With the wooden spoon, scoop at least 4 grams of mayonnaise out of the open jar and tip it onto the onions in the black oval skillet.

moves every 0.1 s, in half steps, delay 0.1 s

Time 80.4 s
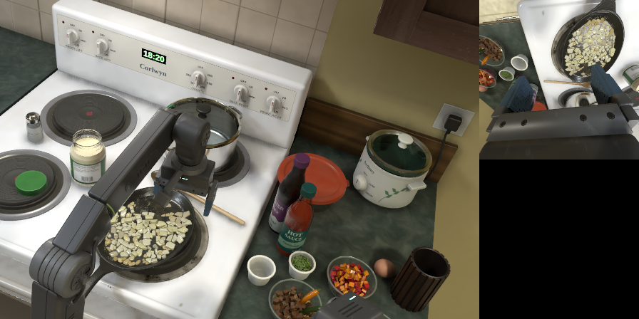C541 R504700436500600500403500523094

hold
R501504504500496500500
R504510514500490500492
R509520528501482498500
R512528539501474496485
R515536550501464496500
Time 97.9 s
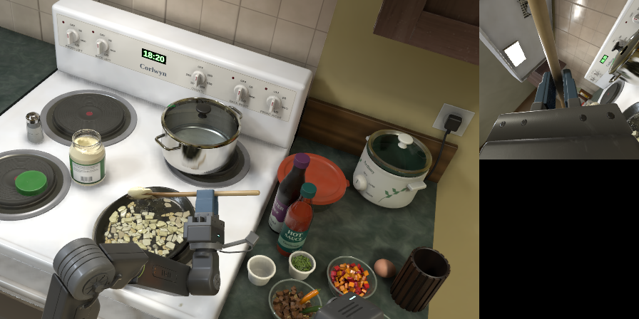C541 R515713451487448584547572551016

R530336496508498557500
R520386495507498542500
R507462496504500516500
hold
hold
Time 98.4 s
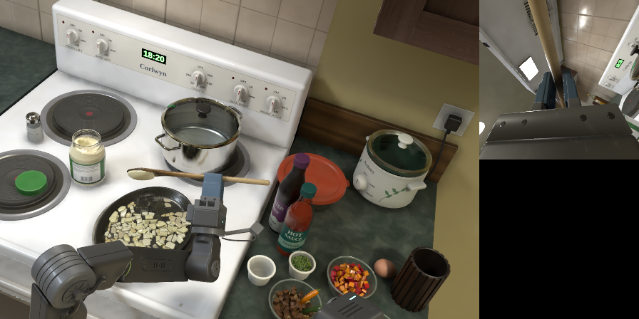C541 R518690449502442581525579556016

hold
hold
hold
hold
hold
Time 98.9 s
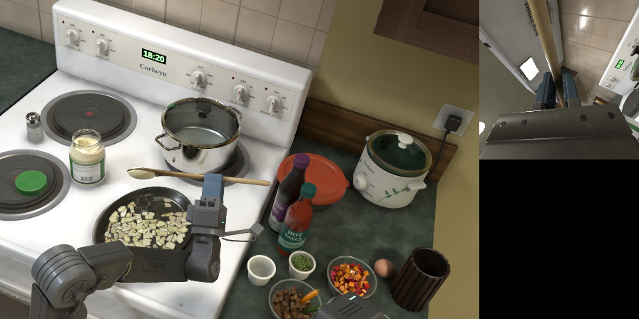C541 R519690449502442581526579556016

hold
hold
hold
hold
hold
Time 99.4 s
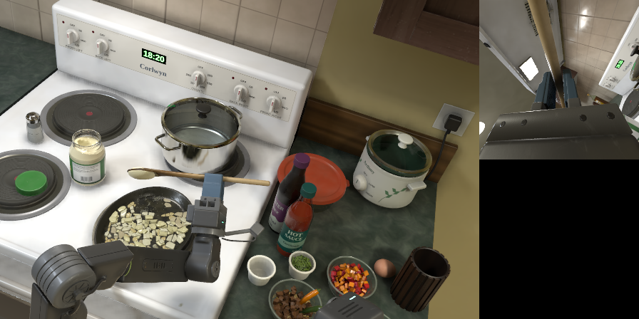C541 R519690449502442581526579556016

hold
hold
hold
hold
hold
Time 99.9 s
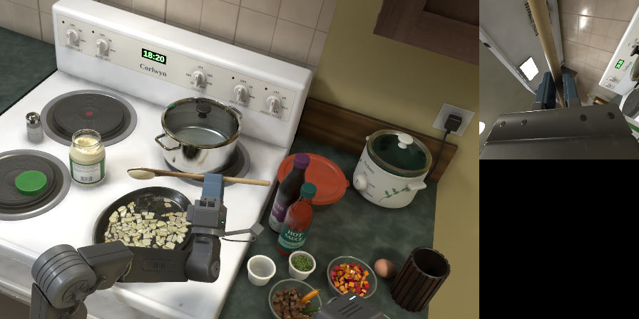C541 R519690449502442581526579556016

R493466508513502506500
R485456514522504504500
R478564510502502471500
R477698501475502436500
R485664494479500452500
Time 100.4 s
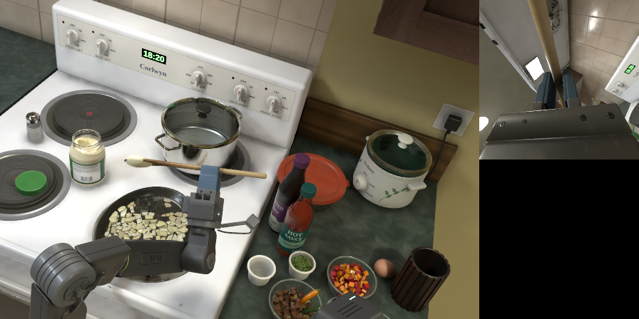C541 R515697452495439579537573558016

R503462497507498512500
R519308506525498557500
R506412502511498526500
R487622494483500464500
R485684494478502448500
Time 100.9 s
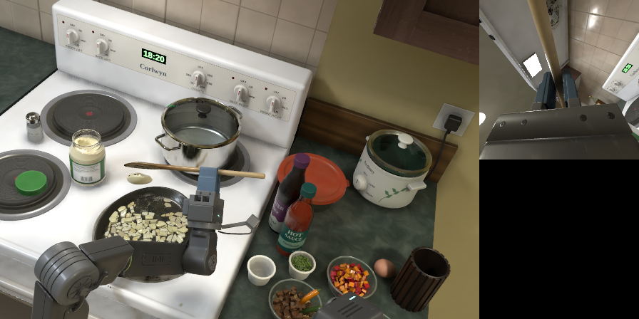C541 R515695452496439579535573559016

R501506498502500501500
R519322506524498555500
R510376501516498538500
R489582495488500478500
R483696495473502444500
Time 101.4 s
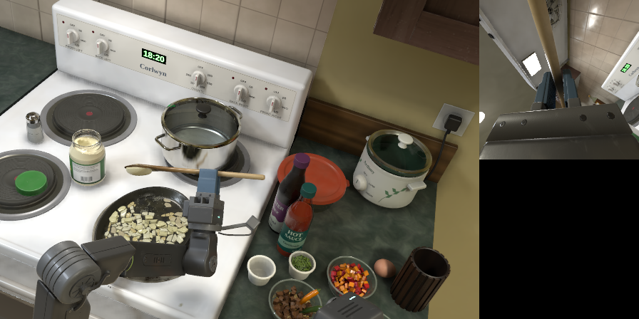C541 R515693452497437578533573560016

R497548497495498488500
R515346504522498546500
R520292504528498562500
R511380497518498539500
hold
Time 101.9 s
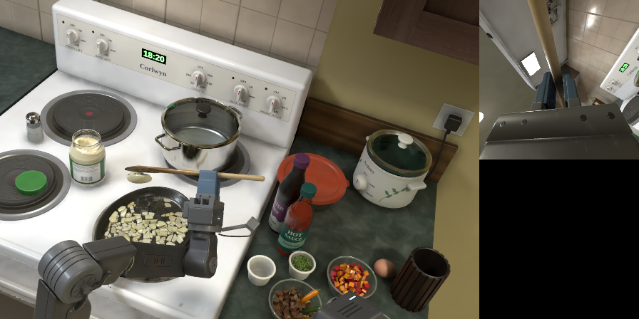C541 R517682451504433574525573564016

hold
R500500500
hold
hold
hold
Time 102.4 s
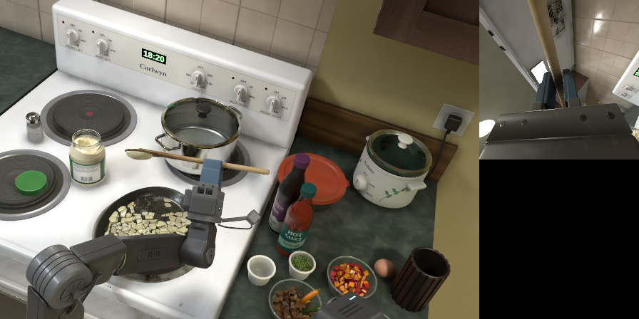C541 R517681451505433574523573565016

hold
hold
hold
hold
hold
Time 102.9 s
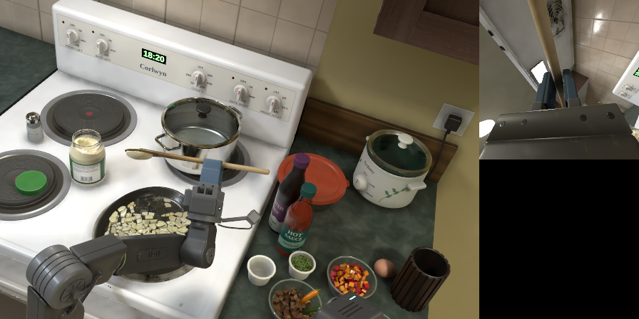C541 R517681451505433574523573565016

hold
hold
hold
hold
hold
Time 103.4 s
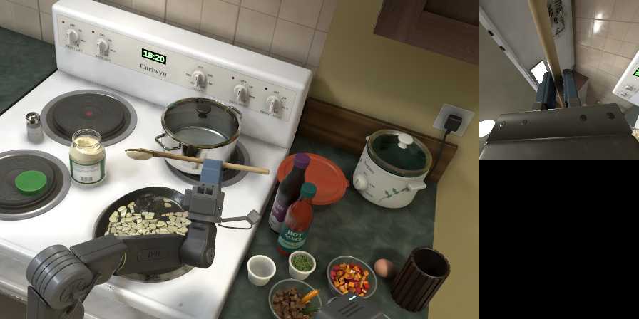C541 R517681451505433574523573565016

hold
hold
hold
R491476481512520489500
R483454460523538478500
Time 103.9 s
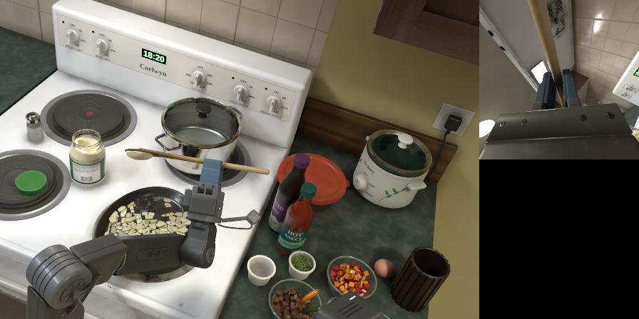C541 R517681451506432573525572565016

R470444447531548472500
R460446445534552468500
R454452449534552468500
R455480462526546468500
R462584489491526458500
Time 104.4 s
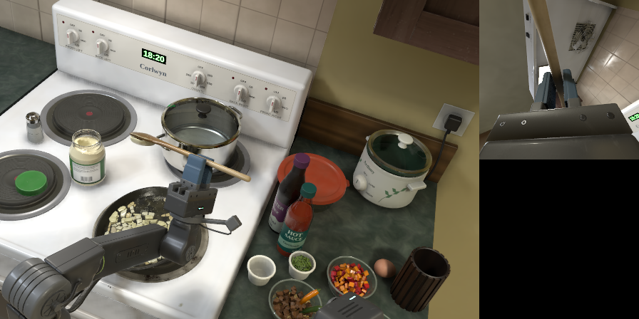C541 R507668438512412546570540559016

R472694517454508451500
R484688518451500461500
R500506500498498499500
R515330484544498534500
R511348484539498532500
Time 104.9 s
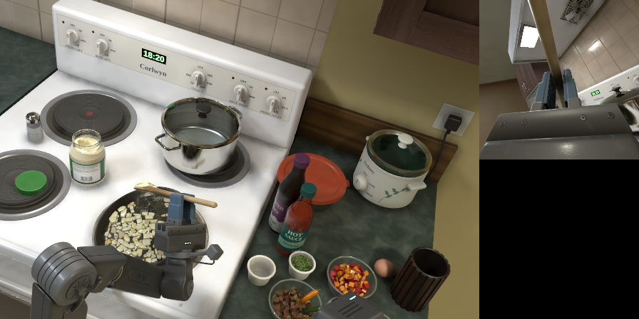C541 R503686438498418557582531549016

R497536503491498495500
R487694521449500462500
R493624510469500478500
R507424492520498516500
R516298482551498540500
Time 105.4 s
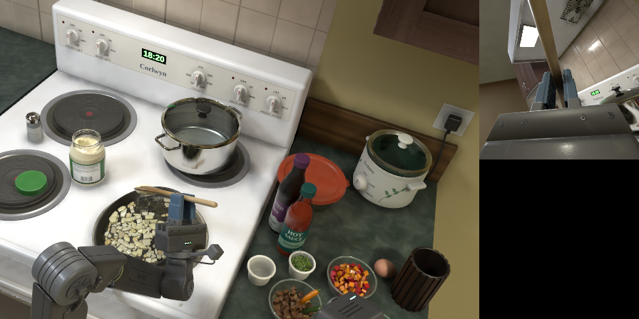C541 R503693439495421562583531547016

R505416489522498519500
R491616510471500479500
R486702521449500462500
R497548503488498492500
R515356486537500530500
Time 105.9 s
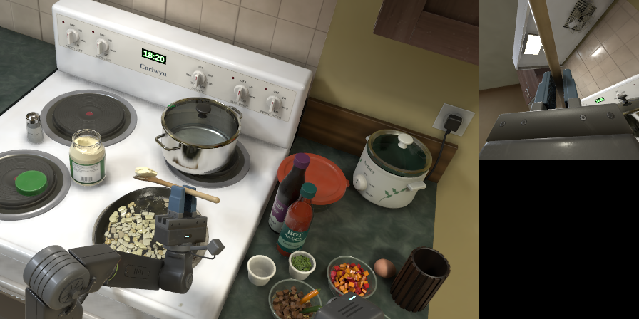C541 R502697439493424565583531546016

R517290478554500543500
R509370482535498529500
R504458493
hold
hold
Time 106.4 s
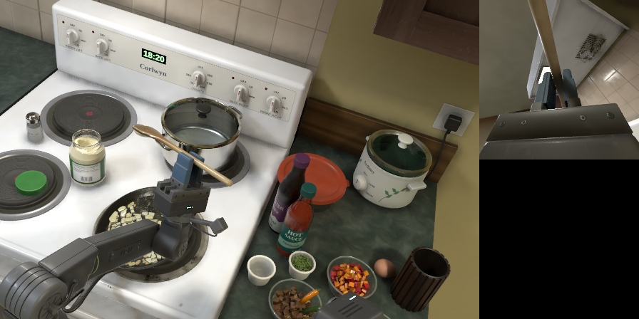C541 R505665436510409540576533556016

hold
hold
hold
R501502502
hold
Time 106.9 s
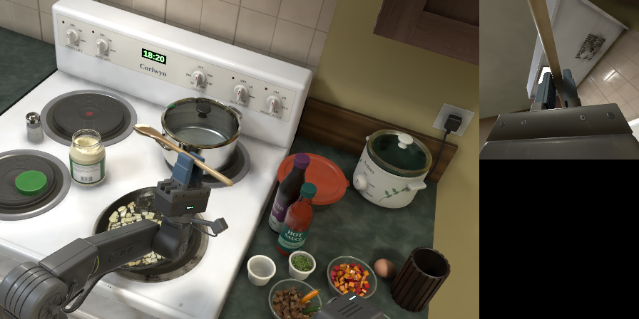C541 R505666436510409540576533555016

R500500500
hold
hold
hold
hold
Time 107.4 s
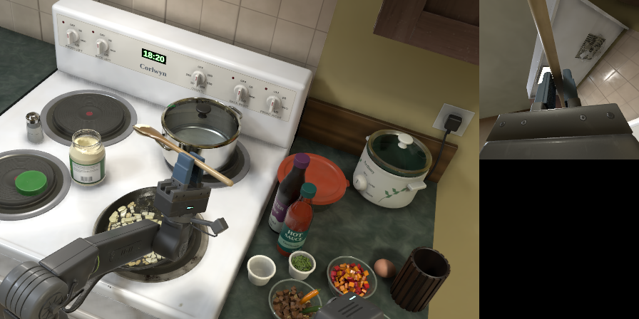C541 R505666436510409540576533555016

hold
hold
hold
hold
R503500503499498502500
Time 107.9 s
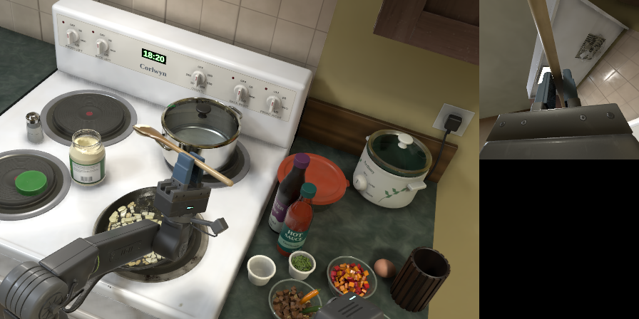C541 R505666436510409540576533555016

R516508515488486511500
R530520532476474524500
R540532547465464534500
R546544557457456540500
R542556562454452543500
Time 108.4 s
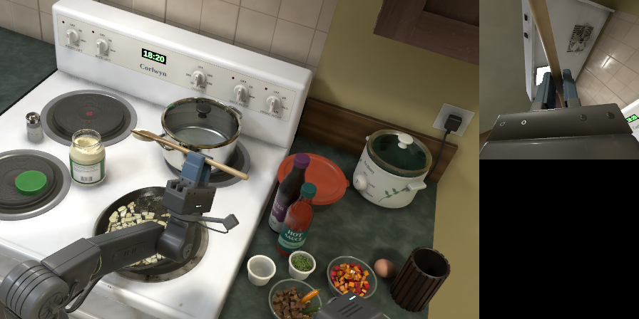C541 R510670442515418556560553561016

R533562564454454543500
R522562554460460536500
R512572543466468523500
R500650529464480481500
R489738516462488439500
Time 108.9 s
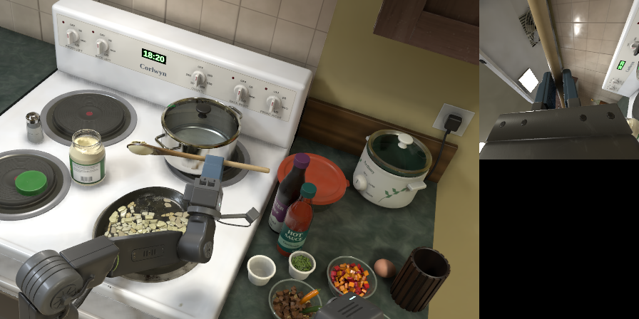C541 R518689458507453588515588545016

R489654501481494457500
R501432496511502520500
R509306496523506557500
R501450498506502514500
R491660502481496453500
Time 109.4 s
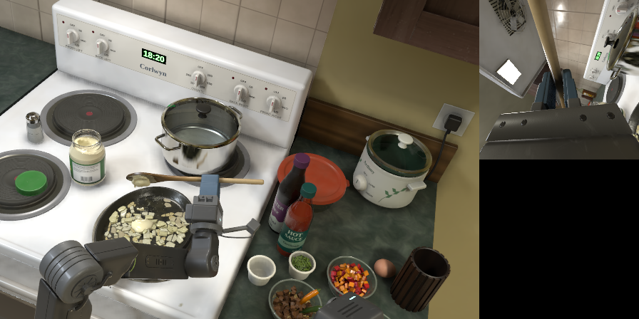C541 R517693458504456590517589543016

R494646500
R503436497509500519500
R511308497523506557500
R501450498506502514500
R489662501481496453500
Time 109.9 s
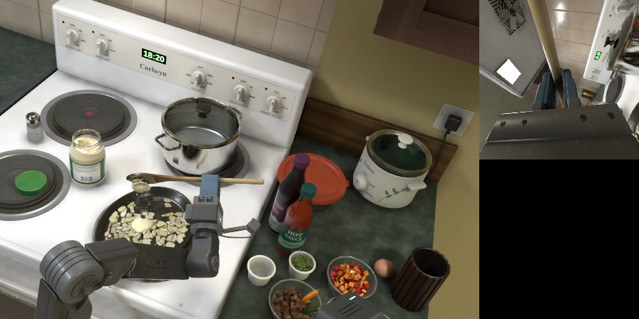C541 R518693458504456590517589543016

R494646500483496460500
R504436499508500521500
R511310499523504557500
R501452498506502514500
R491662502479496452500
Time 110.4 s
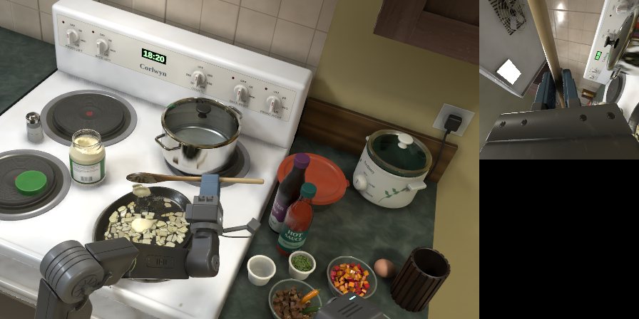C541 R518695459502457590518589542016

R494646500483496460500
R503438497510502522500
R511292497525506564500
R508334494520504552500
R504436495
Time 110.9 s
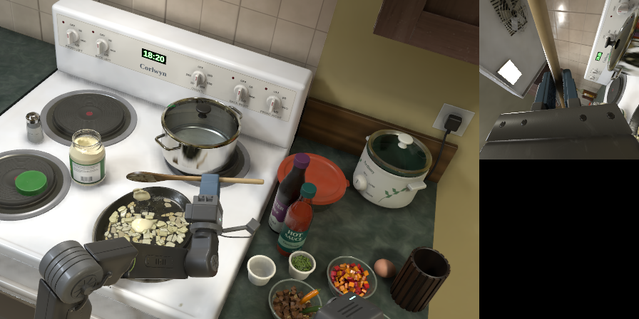C541 R518689458506454589513588545016

hold
hold
R501502502499500502500
hold
R500500500
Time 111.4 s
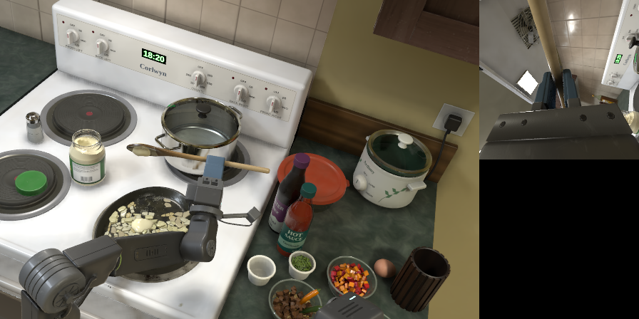C541 R518686458509453588509588546016

hold
hold
hold
hold
hold
